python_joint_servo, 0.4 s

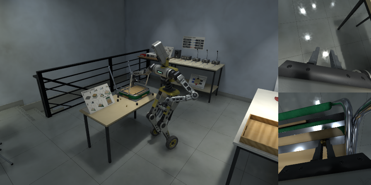R joints -33 54 54 41 -120 77 0, 43 -742 703, 0 0 -100, -95 -33 0, 13. L joints -22 55 -19 128 -164 56 41, 329 268 720, 52 -7 -85, -14 -99 0, 34. Torso joints 374. Base. Camera 1430 1507 1720, -51 -76 -40, -83 56 0
right.servo_j([-0.582, 0.942, 0.945, 0.712, -2.098, 1.345, -0.009])
right.gripper.move(0.013)
left.servo_j([-0.385, 0.953, -0.337, 2.234, -2.860, 0.976, 0.715])
left.gripper.move(0.034)
torso.move(0.374)
base.move(0.000, 0.000, 0.000)

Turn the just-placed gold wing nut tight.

right.servo_j([-0.582, 0.944, 0.943, 0.709, -2.094, 1.345, -0.016])
right.gripper.move(0.034)
